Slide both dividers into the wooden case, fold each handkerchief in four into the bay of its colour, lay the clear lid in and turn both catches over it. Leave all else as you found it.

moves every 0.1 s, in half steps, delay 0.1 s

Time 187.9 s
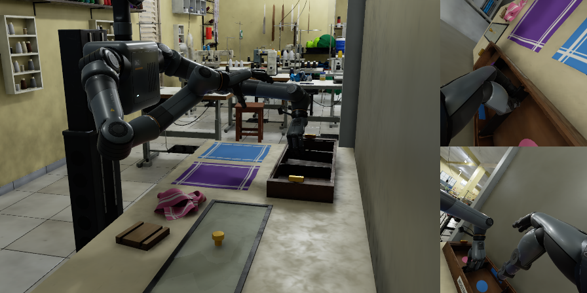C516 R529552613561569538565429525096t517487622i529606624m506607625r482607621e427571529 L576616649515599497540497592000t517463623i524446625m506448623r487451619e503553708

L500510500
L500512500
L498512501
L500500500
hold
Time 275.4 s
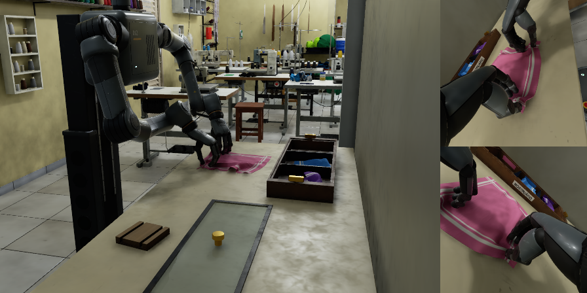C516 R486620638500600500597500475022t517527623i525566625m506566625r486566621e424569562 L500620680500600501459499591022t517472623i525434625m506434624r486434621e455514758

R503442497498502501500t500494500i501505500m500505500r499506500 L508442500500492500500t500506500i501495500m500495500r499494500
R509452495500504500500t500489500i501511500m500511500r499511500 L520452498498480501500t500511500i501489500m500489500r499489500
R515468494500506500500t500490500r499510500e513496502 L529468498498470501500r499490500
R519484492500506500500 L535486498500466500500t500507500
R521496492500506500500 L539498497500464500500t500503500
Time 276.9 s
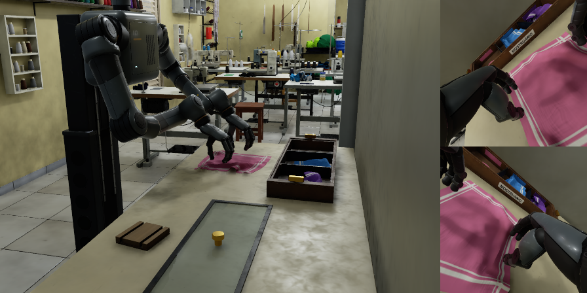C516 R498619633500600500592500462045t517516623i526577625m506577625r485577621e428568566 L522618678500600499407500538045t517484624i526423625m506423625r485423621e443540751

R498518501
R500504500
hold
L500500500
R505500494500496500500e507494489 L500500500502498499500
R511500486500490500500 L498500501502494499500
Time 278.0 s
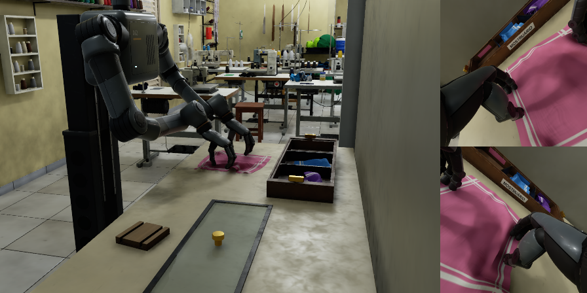C516 R500622631500600500594500467045t517516623i526577625m506577625r485577621e429567563 L522621678500600500406500535045t517484624i526423625m506423625r485423621e442543749

R500502500499500498500
R500504500 L499502498
R498506501 L499506498500498500500
R498506501 L500508500
R500506500 L498506501
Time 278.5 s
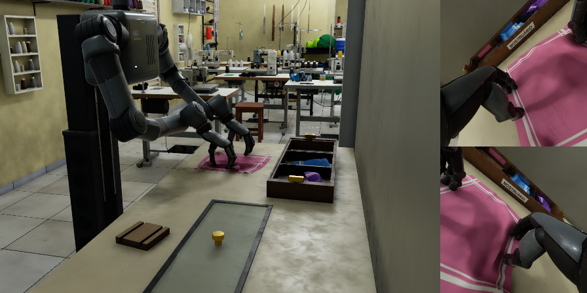C516 R500623631501600500594499467045t517516623i526577625m506577625r485577621e429567563 L522622678500600500406500534045t517484624i526423625m506423625r485423621e441544748

R500508500 L498506501
R500508500 L500508500
R500506500 L498508501500500500500i500499500
R500508500
R500510500 L499506502
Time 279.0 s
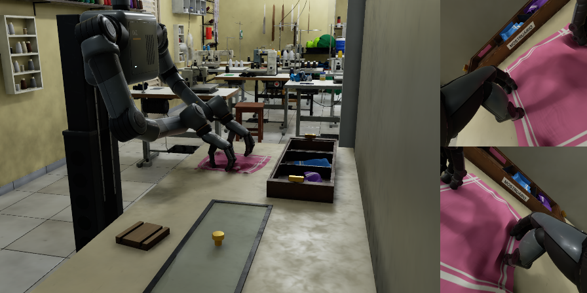C516 R500624631501600500594499467045t516516623i526577625m506577625r485577621e429567564 L522622678501600500406501534045t516484623i526423625m506423624r485423621e441544748

Rm500501500
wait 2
R500508500t501505500i500495500m500496500r500495500 Lt500495500i500505500m500504500r500505500
L501508502
Ri500495500m500496500r500495500 Li499505500m500505500r500505500
R501506498t501504500i500495500m500496500r500495500 Lt500496500i499506500m500504500r500505500
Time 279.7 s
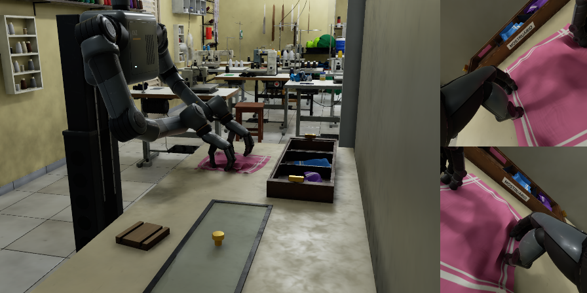C516 R500624632501600500594499467039t516518623i526573625m506574624r485573621e429568564 L522622678501600500406501534038t516482624i526427625m506426624r485427621e441544748

R501506498t501504500i500495500m500496500r500495500 Lt501496500m500504500r500506500
Rt500504500i500495500m500496500r500495500 L501506502t501495500i499506500m500504500r500506500
R501508498t500504500i500495500m500496500r500495500 Li499506500m500504500r501506500
R499508498501500502500t500505500i500495500m500496500r500495500 L499508502t500495500i499506500m500504500r501506500
Ri500495500m500496500r500495500 Lt500495500i499507499m500504500r501506500
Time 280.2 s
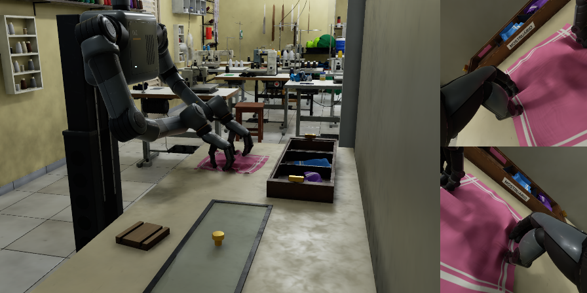C516 R500624632500600501594500467028t516522624i525565625m506567624r486564621e429568564 L522622678501600500406501534026t517477624i525435625m506433624r486437621e441544748

Rt501505500i499495500m500496501r500495500 Lt500495500i499507499m500504500r501506500
Rt500505500i499495500m500496501r500495500 L501508502t500494500i499506500m500504501r501506500
R501508498t500505500i499494500m500496500r500495500 Lt500494500i500504500m500504500r501506500
Rt500506500i499494500m500495500r500495500 Lt500493500i500505500m500505500r501506500
Rt500506500i499494500m500495500r500495500 L501506502t501493500i499505500m500505500r501506499
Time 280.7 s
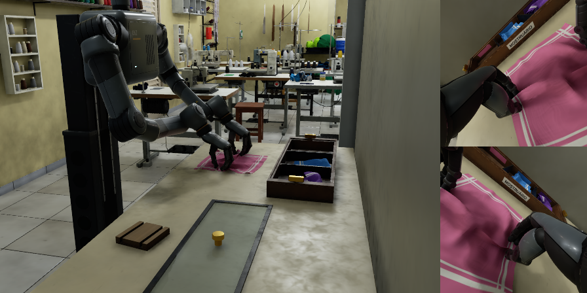C516 R500624632500600501594500467016t516527624i525558625m506561624r487557621e429567563 L522622678500600500406500534014t516472624i524443625m506439624r487446622e441544748

Rt500506500i499493499m500495500r500495500 Lt501492499i500505500m500505500r501506499
R499508498t500506500i499493499m500495500r500494500 L501508502501500502500t501492499i499506500m500505500r500505500
Rt501506500i499494499m500495500r501494500 Lt500497499i499507499m500505500
Rt501507499i500495499m500495500r500495500 Lm500505500
R501506498t501508499m500495500 L499506502m500505500
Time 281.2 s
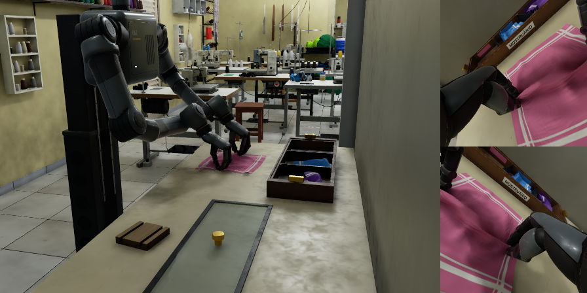C516 R500624632500600501594500467002t516533624i524550625m506553625r487549621e429568563 L522622678500600500406500535002t517467624i524449625m506447625r487452621e441544748

Rt500503499m500495500 L499506502i500503499m500505500
Rt501506499i500499500m500499500 L501508502t500498500i500501500m500501500
Rt502513496i500494498m500498498 Lt501491498i500505498m500501499
Rt502520493i499490496m500497497 Lt502483495i499510496m500502498
R501508498t503521493i499489496m500496498 Lt502479493i499512495m500505497
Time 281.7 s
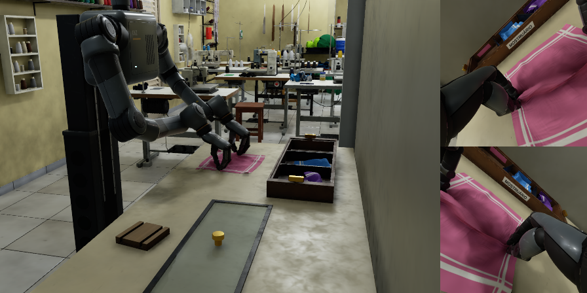C516 R500624632500600501594500467000t516536623i524550625m506550624r487548621e429568564 L522622678500600500406500534000t516467624i524452624m506450624r487453621e442544748

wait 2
Ri499488495
Rm500495498
hold
R501506498 L501506502
R501488496501498502500 L499488504
R502462493 L497462509500498500500
R502428493500498500500 L493428511500496500500
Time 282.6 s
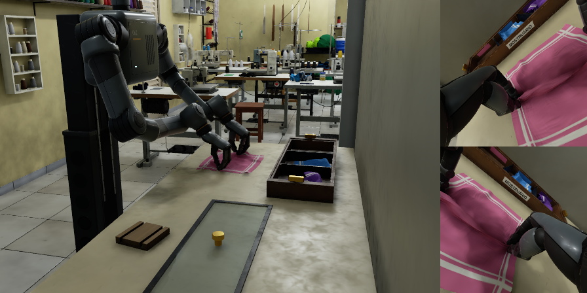C516 R500622631499600501595501468000t516537624i524550625m506550625r487548621e428567562 L522620679499600500406499534000t516467624i524452624m506450624r487453621e441542750

R500406492498496499500e512490486 L488406514500496500500
R499398490e519488486 L486400515500494500500
R501400489498496501500e520488490 L489402514500494500500
R502420491t503519493e517492495 L493420512
R500444494 L495442510502498499500
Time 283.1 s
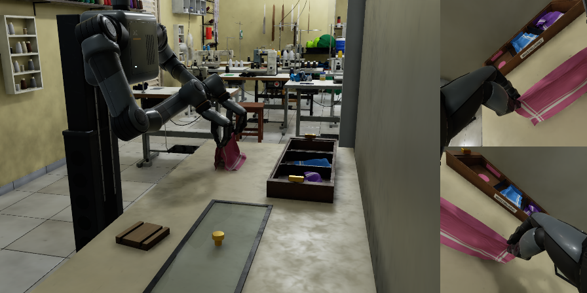C516 R501596629500600500596500471000t516538624i524550625m506550625r487548621e432565560 L518595681500600499405500530000t516467624i524451624m506450624r487453621e440524758

R501468496m500494497 L498468507
hold
hold
R499504496500500500500
hold
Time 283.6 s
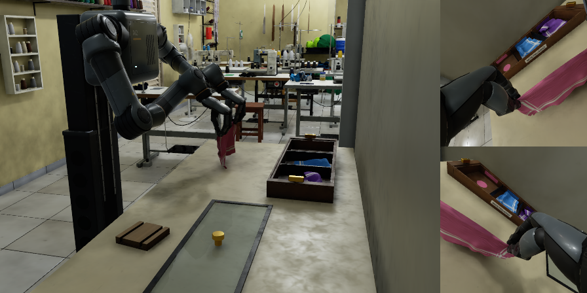C516 R501590629499600500596501471000t516538624i524550625m506550625r487548621e433565560 L518589682500600500405500530000t516466624i524451624m506450624r487453621e440521759

L501502504
hold
R503506497 L505504503
R521518492 L523516499
R539532484 L544532493
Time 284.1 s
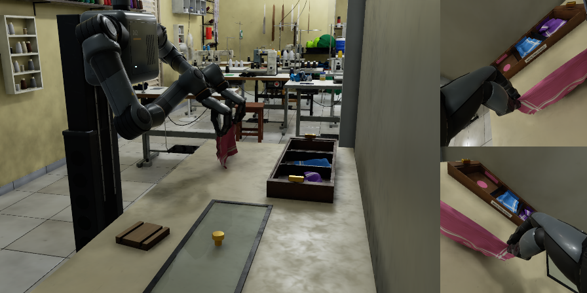C516 R501591629500600500596500471000t516538624i524550625m506550625r487548621e434564560 L518589682500600500405500530000t516466624i524451624m506450624r487453621e441523759

R554546480 L561546486
R564554477 L568554484
R563558475e518488497 L566558484
R560562476e520488498 L562560484
R558564477 L560562484
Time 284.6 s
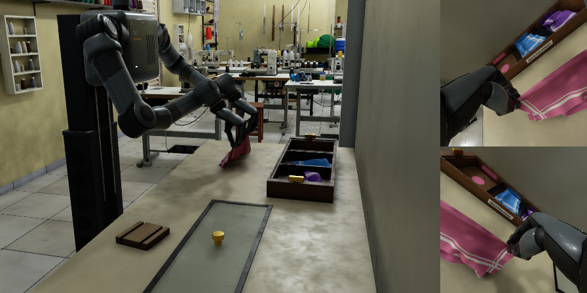C516 R516604624499600500596501471000t516538624i524550625m506550625r487548621e438562560 L534602678499600500404500529000t516466624i524451624m506450624r487453621e453538750

R556566479 L560562484
R553560480 L556558485
R549552481 L550550487
R543544483 L545540489501502498500
R537534483 L539532490
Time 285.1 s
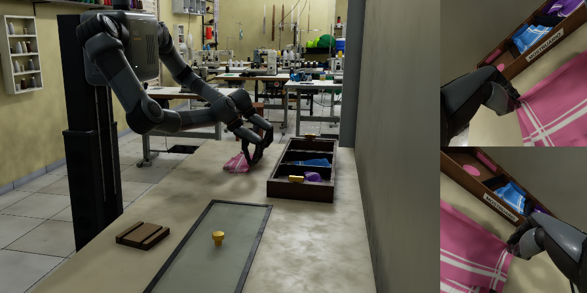C516 R531619619499600500596501471000t516538624i524550625m506550625r487548621e443561564 L548617673499600500404499529000t516466624i524451624m506450624r487453621e461548739

R521522487 L525520494
R508510491
R501504496
hold
hold
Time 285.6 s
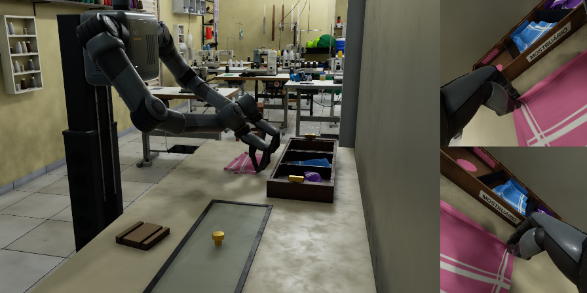C516 R535622618499600500596501471000t516538624i524550625m506550625r487548621e445560565 L552620672500600500404500529000t516466624i524451624m506450624r487453621e463549737

hold
R500500500500500500500 L500500500500500500500
hold
hold
hold
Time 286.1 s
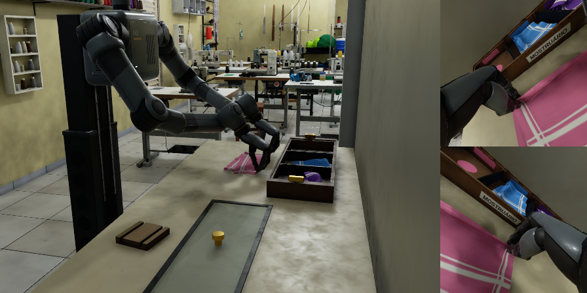C516 R535621618500600500596501471000t516538624i524550625m506550625r487548621e445560565 L552620672500600499404500529000t516466624i524451624m506450624r487453621e463549737

R500500500 L500500500500500500500
hold
hold
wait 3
Rt502513495i499494497m500499498r500504500 Lt502485495i500505497m500500499r500496500
Rt501501498i501508501m500508499r499511501 Lt501496498i501491501m500492500r499489501
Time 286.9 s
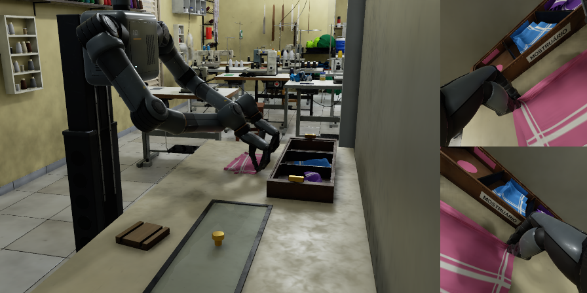C516 R535621618500600500596500471000t516538624i524550625m506550625r487548621e445560565 L552620672500600499404500529000t516466624i524451624m506450624r487452621e463549737

Rt501491500i501513500m500512500r499514500 Lt500505500i501484501m500487501r499486500
Rt501488501i502517501m500514501r499514500 Lt500508501i502484501m500486501r499486500
Ri501511499r499508499 Lt500509501i501488499r499492499
Rt500496500i500504499m500505500r500505500 Lt500504500i500495499r500495500
Lt500501500i500499499m500499500
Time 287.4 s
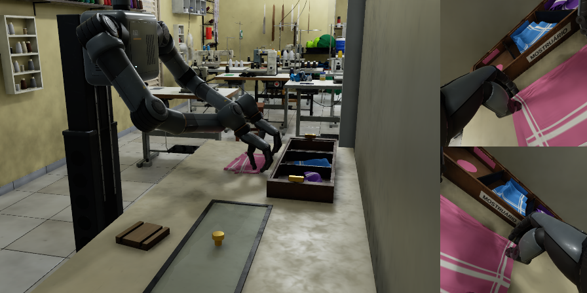C516 R535621618500600500596500471022t517528624i525567625m506566625r486565621e445560565 L552620672500600499404500529021t517472624i525434625m506434625r486436621e463549737

hold
Lr500499500
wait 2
R500496500 L500496500
R499474496 L501474502
R497452490 L502450501502502499500
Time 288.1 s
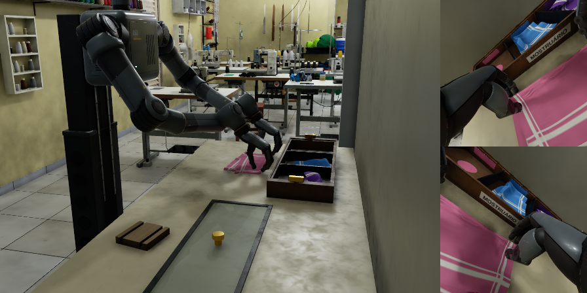C516 R535619618500600500596500471022t517528623i525566624m506567625r486566621e445560565 L552617672500600499404500529022t517473624i525434624m506434625r486434621e463548738

R487446485 L497448497502512499500
R479454479t500497500i500503500m500503500r500503500 L491458490500524500500t500503500i500498500m500498500r500498500
R474472474t500491500i501508500m500508500r499509500 L487474485501530502500t500508500i501492500m500492500r499492500
R472488471t500489500i501511500m500510500r499511500 L485490484501534502500t500513500i501487500m500487500r499489500
R472496469498500501500m500508500e477498465 L484500482500536500500t500514500i501487500m500486500r499488500
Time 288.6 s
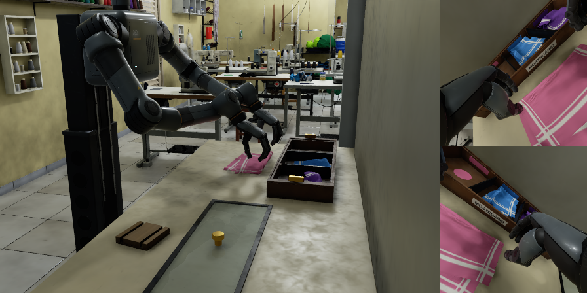C516 R529609612500600500596500471036t517521623i526573624m506574625r485574621e440560557 L550608669500600500413500550037t517480624i526426624m506426625r485427621e467540743

R470496469 L484502482500538500500r499491500
R470496469 L484502482498538501500t500505500
R470496469 L485500484498536501500
R468496470 L484500482500536500500
R470496469 L484500482500536500500
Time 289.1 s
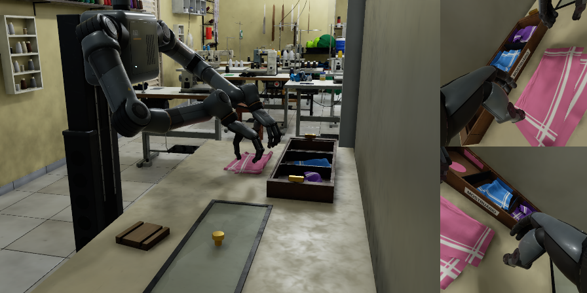C516 R521608604500600500596500471045t517516623i526578624m506578625r485578621e432560549 L546608664500600500436500577055t517489624i527418624m506417625r484418621e473532744

R470498469 L484500482501536502500
R470498469 L484500482501536502500
R470496469 L484500482500536500500
R470496469e470488469 L484500482500536500500
R470496469e470488469 L485502484500536500500
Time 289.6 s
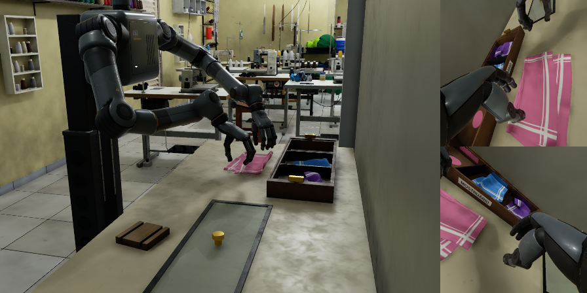C516 R513607596500600500596500471045t517516623i526578624m506578625r485578621e423558541 L541609659500600500466500594055t517489624i527418624m506417625r484418621e480526742

R470496469e467488472 L484502482500538500500
R470498469e465488475 L484500482501538502500
R471496471e466488477 L486500481501536502500
R469496472e466486477 L486502481500536500500
R471496471499500498500e466484477 L484502480500536500500
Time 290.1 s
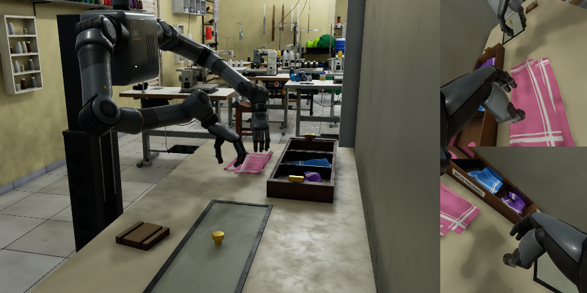C516 R504606588499600500596501471045t517516623i526578624m506578625r485578621e413555534 L537609653500600500501500600055t517489624i527418624m506417625r484418621e485526737

R473498473e468484478 L485504484500534500500
R476498476e474486483 L487510485500530500500
R479498479e479486485 L490520488500524500500
R482498480 L490532488501522502500
R488498489 L494544493501514502500
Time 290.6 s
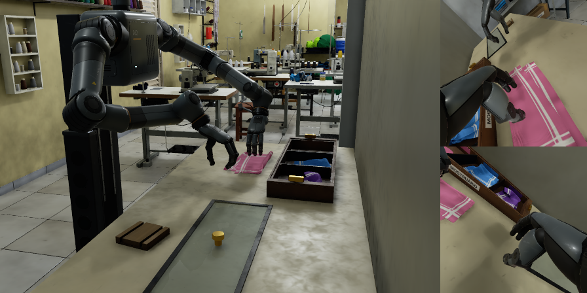C516 R498605581500600500596500471045t517516623i526578624m506578625r485578621e406551529 L533614649500600500527500596055t517489624i527418624m506417625r484418621e489531731

R496500495 L498548499
L498534501
L501512502
hold
hold
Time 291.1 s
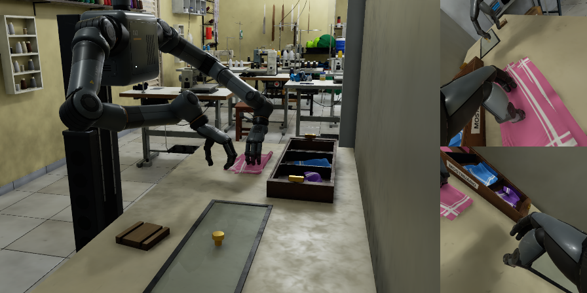C516 R497605581500600500596500471045t517516623i526578624m506578625r485578621e405550528 L533621649500600500529500596055t517489624i527418624m506417625r484418621e489534728

R512504519500504500500t500502500i500499500m500498500r500497500 L499494502
R525510543500508500500t500505500i499493500m500492500r501494500 L498486509
R538514566498512501500i499490500m500490500 L500480515
R546514578498514501500t500504500i500496500m500495500r501494500 L501478516
R550516585500514500500t500503500i500496500m500496500r500495500e570538575 L499476517
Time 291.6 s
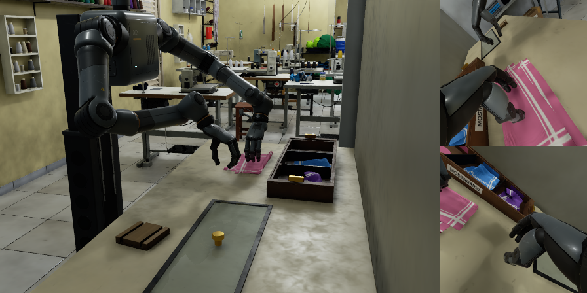C516 R507608596500600499592500462032t517521623i526570624m506569625r485570621e416560540 L533616652500600500529500596055t517489624i527418624m506417625r484418621e488532731

R547516582499514498500t500503500i500497500e568528576 L499476517
R546516576499514498500t500503500e560522576 L498476513
R542520571502512499500t500504500e553516572 L498480513
R532526557502510499500t500502500m500499500e539508559 L499484511
R521534542t500507499i500496499m500498499 L500490508
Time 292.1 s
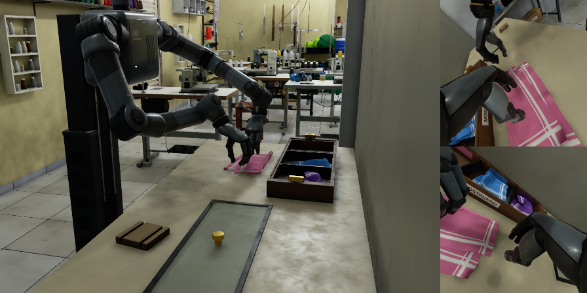C516 R517614613500600499588499452025t517525623i525567624m506567625r486568621e432565560 L533611656500600500529500596055t517489624i527418624m506417625r484418621e486528735

R512542526499502498500t500501500i500500501m500499500
R504542513t500506499i500497500m500499500
R502524506t500498501i500502501m500501501
Rm500501500
R500500500i500502500
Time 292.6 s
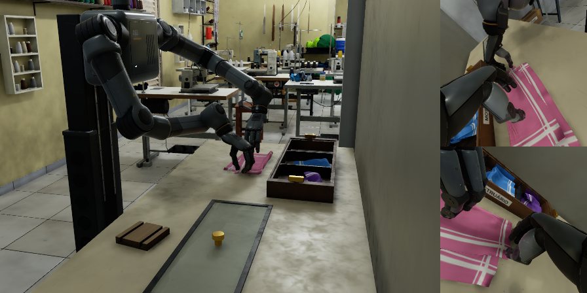C516 R519621617501600499587499452022t517528623i525566625m506566625r486568621e434566565 L533611656500600500529500596055t517489624i527418624m506417625r484418621e486527736

hold
hold
R501504498
R501510498502500499500
R502510499
R500506500
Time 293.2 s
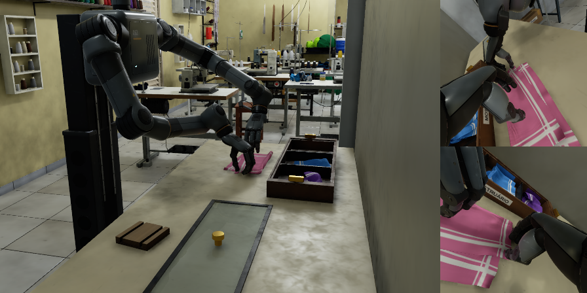C516 R519623617501600500587499452023t517527624i525567625m506567624r486568621e433566565 L533611656500600500529500596055t517489624i527418624m506417625r484418621e486527735

R501506502
R500506500
R500506500
R499508498
hold
hold
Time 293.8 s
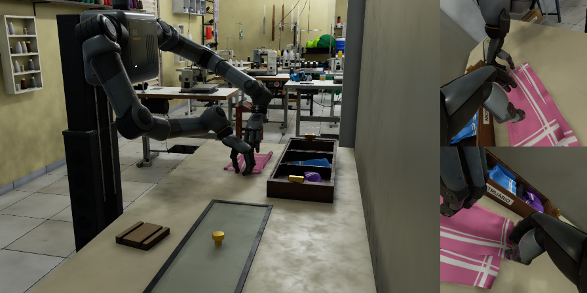C516 R519624617501600500588499452023t517527624i525567625m506567624r486568621e434566565 L533610656500600500529500596055t517489624i527418624m506417625r484418621e486527735

hold
Rt500506500i500495500m500495500r501494500
hold
R499506498501500502500i500495500m500495500r501494500
R499506498t501506500i500495500m500495500r501494499
Rt501506500i500495500m500495500r501494500
Rt500506500i499495500m500495500r501494500
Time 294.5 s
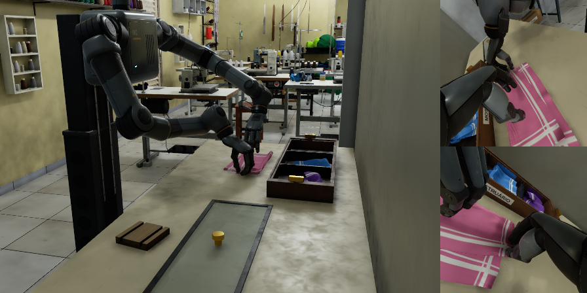C516 R519624617501600501588500452009t517533624i525560625m506559625r486558621e434566565 L533611656500600500529500596055t517489624i527418624m506417625r484418621e486527735

Rt500506500i499494500m500495500r500495500
Rt500506500i499494500m500495500r501494500
Rt500506500i499493500m500495500r501494500
R499508498t500507500i499493499m500495500r500494500
Rt501505499i499493498m500494499
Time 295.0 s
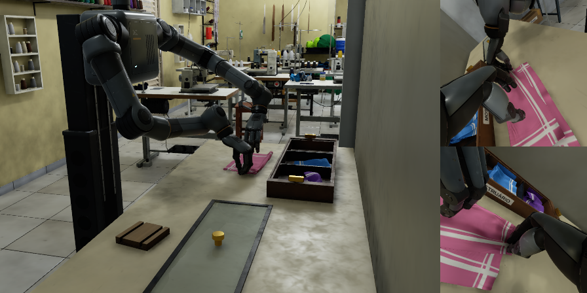C516 R519624617501600500588499452000t516538625i524554626m506552625r487550622e434566565 L533610656500600500529500596055t517489624i527418624m506417625r484418621e486527736

R499508496t501510497i499493498m500498499
Rt502517494i499488496m500496498
Rt503524491i499485494m500495497
R497506497t504524491i499485494
R497506497i499485494
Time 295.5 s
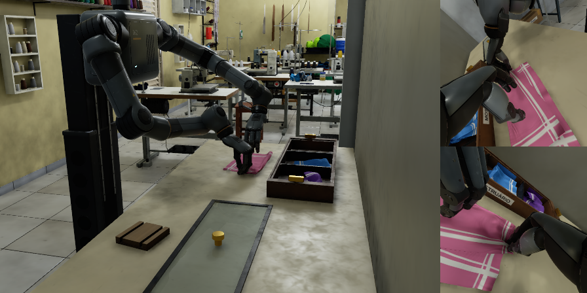C516 R519624617501600501588500452000t514542624i524552626m506550625r487547621e433566565 L533611656500600500529500596055t517489624i527418624m506417625r484418621e486527736

hold
hold
hold
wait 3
R495504497
R491504497
